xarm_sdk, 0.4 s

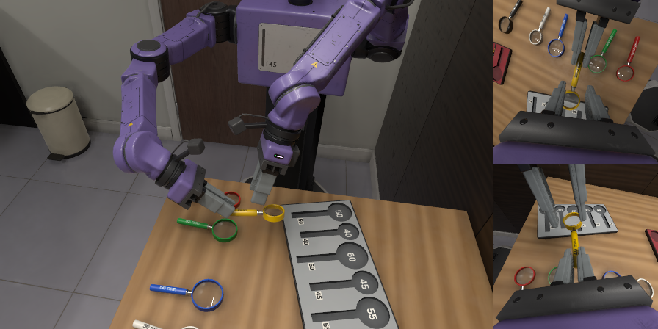R 654 -43 133, -4 81 -59, 93 25 28, 13. L 626 18 168, 35 -22 -91, -92 -28 -29, 38. Camera 1122 124 733, -70 -18 -69, -25 97 0
right.set_servo_cartesian([654.0, -43.0, 133.2, 154.9, -49.3, 124.4])
right.set_gripper_position(115)
left.set_servo_cartesian([625.8, 17.7, 167.9, -162.5, -17.5, -78.2])
left.set_gripper_position(341)

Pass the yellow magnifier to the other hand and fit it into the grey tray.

right.set_servo_cartesian([651.0, -30.3, 134.3, 153.7, -49.2, 126.8])
right.set_gripper_position(0)
left.set_servo_cartesian([627.3, 16.6, 164.1, -161.9, -16.1, -78.5])
